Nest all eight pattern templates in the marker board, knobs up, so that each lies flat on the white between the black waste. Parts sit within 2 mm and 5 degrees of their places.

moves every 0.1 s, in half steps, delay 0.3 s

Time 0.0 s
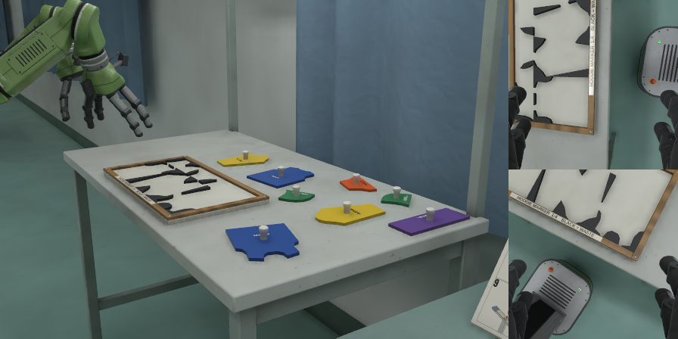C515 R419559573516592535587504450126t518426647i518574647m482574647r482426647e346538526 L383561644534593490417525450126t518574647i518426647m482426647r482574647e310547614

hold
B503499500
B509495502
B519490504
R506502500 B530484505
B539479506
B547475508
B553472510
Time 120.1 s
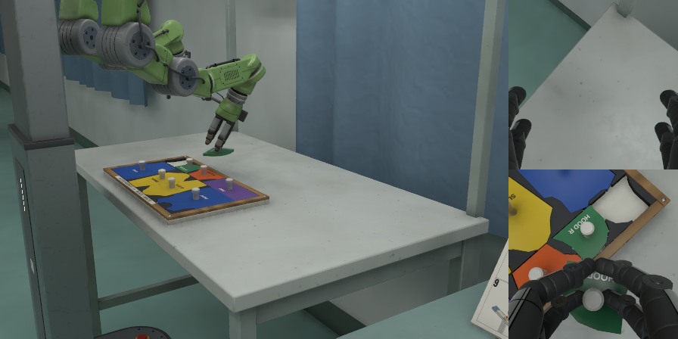C515 R464595675455589506513500599000t518496646i518509646m482515647r482484646e448537607 L433573785514591538594500465126t518574647i518426646m482426647r482575646e391529693

R424498539500442500500
R425502537500444500500
R430514534500448500500
R439532529502454501500
R456544520502466501500
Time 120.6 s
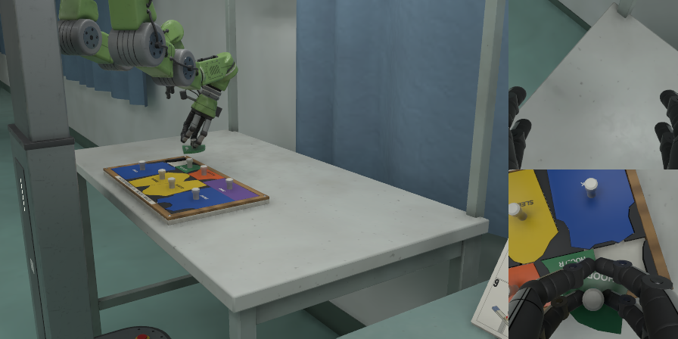C515 R444595685457589481462501592000t518496646i518509646m482515647r482484646e445533622 L433573785514591538594500465126t518574647i518426646m482426647r482575646e391529693

R475544510502482501500 L499498496
R491530501502494501500
R499514497t500502498
R501502496503500499500t500502498
R499498497t500502499
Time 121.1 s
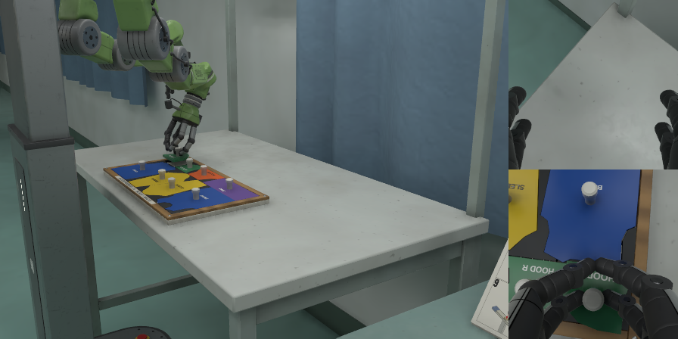C515 R433605690464588469435501576000t518496646i518509646m482515647r482484646e440532635 L433573785514591538594500465126t518574647i518426646m482426647r482575646e391529692

hold
hold
hold
R501500496
Re501510503
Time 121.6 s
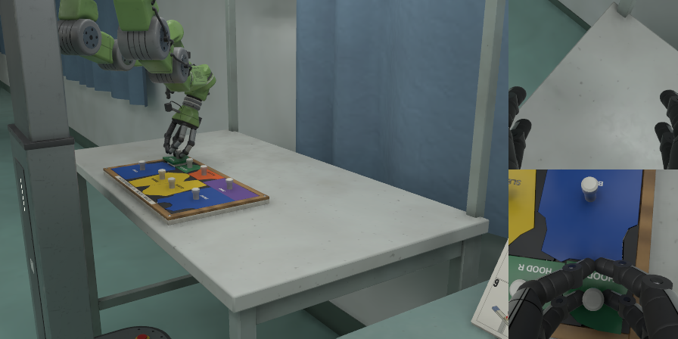C515 R433606690465589470435500576000t518495646i518509646m482515647r482484646e440532635 L433573785514591538594500465126t518574647i518426646m482426647r482575646e391529692

hold
L499498496
hold
hold
R501500496
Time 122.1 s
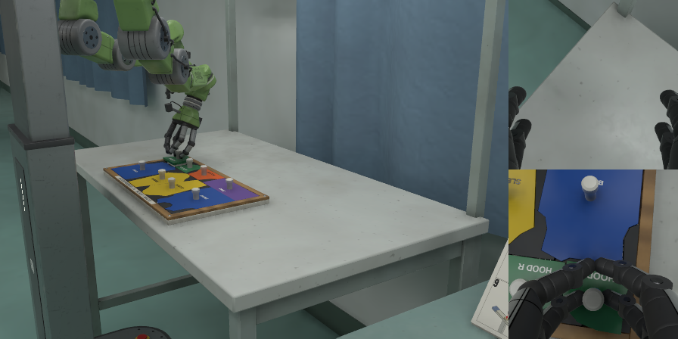C515 R433606690465589470435500576000t518495646i518509646m482515647r482484646e440533635 L433573785514591538594500465126t518574647i518426646m482426647r482575646e391529692

R504500495
R503504497500498500500
R501508498
R499510497
R499508497
R499508496
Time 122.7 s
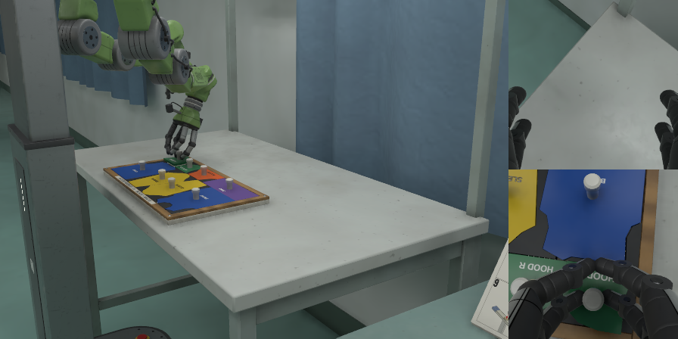C515 R433607690465588469435500576000t518495646i518509646m482515647r482484646e440533635 L433573785514591538594500465126t518574647i518426646m482426647r482575646e391529692

Rt500503499
R499502497
hold
hold
hold
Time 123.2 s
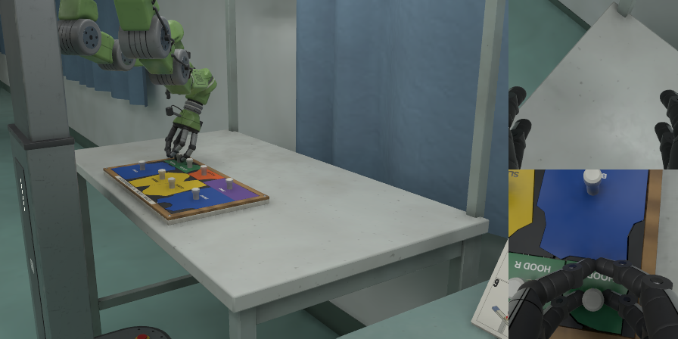C515 R433609690465588469434500576000t518496646i518509646m482515646r482484646e440534636 L433573785514591538594500465126t518574647i518426646m482426647r482575646e391529692

Rt500496502i500502501m500500501r500501501
Rt500473507i500528507m500523506r500478506
Rt500443505i500556504m500545503r500456503
R499500496t500441499i500560498m500552499r500449499
Rt500458494i500542494m500552492r500448492
Rt500478494i500520494m500542488r500461490
Rm500519493r500485495
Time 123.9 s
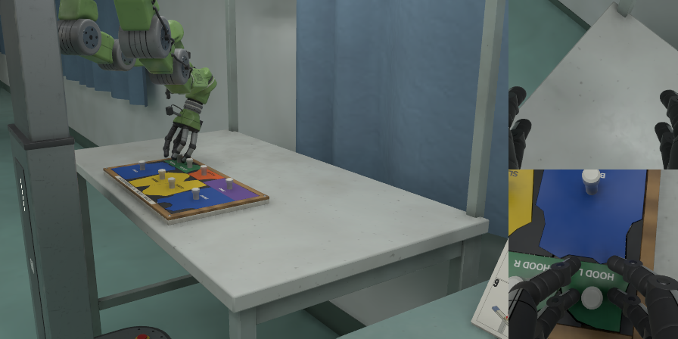C515 R433608691465589470434500576048t518469653i518533653m482530651r482470651e440533636 L433573785514591538594500465126t518574647i518426646m482426647r482575646e391529692

Ri500502499m500499501r500489496
R500498494t500499499m500491504r500495498
Rt500500499r500497499
Rt500501499r500499499
Rt500501499m500498501
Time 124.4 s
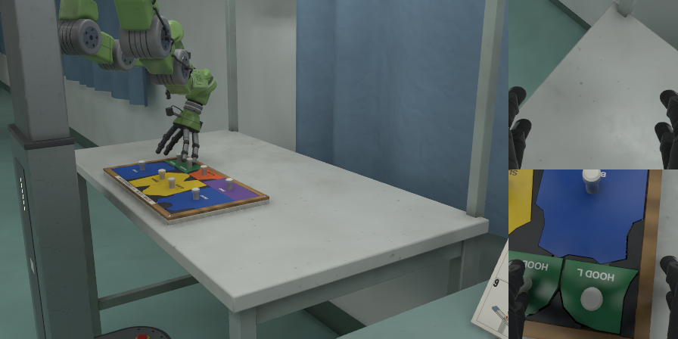C515 R433609690465588469434500575126t519425647i518574647m482582643r482423645e440534636 L433574785514591538594500465126t518574647i518426646m482426647r482575646e391529692

R499496497r500500499
R499494497
R499484496r500501501
R499468496t499500500
R498450493r500502502
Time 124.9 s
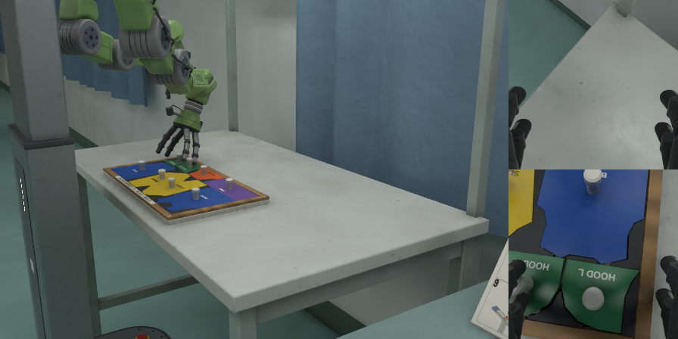C515 R434609690465588469434500575126t519426646i518574647m482574647r482423645e440534636 L433573785514591538594500465126t518574647i518426646m482426647r482575646e391529692

R499436491t500500501r500502501e498490489
R498430487r500502501
R499428485
R498430482r500501500
R497430478
